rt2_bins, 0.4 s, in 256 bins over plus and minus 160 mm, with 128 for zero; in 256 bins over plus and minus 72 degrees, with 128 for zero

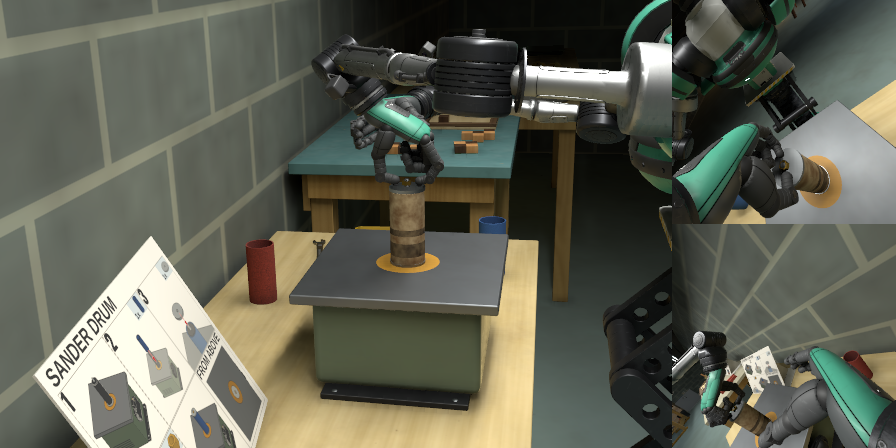R 522 -229 337, -26 95 -18, 96 27 -1, 96, tips 15 -12 123, 21 106 124, 4 106 125, -13 107 122, -28 104 102. L 454 4 287, -1 -1 -100, 100 3 -1, 12, tips 18 -28 106, 18 -66 108, 6 -44 74, -10 -40 66, -21 -40 59. Base. Camera 237 1272 633, 24 -92 -30, -97 -24 -4

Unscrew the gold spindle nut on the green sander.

0 128 128 128 128 128 128 0 128 128 128 128 128 128 128 128 128 128 128 128 128 128 128 128 128 128 128 128 128 232 128 125 128 128 131 128 128 128 128 128 128 128 128 128 128 128 128 128
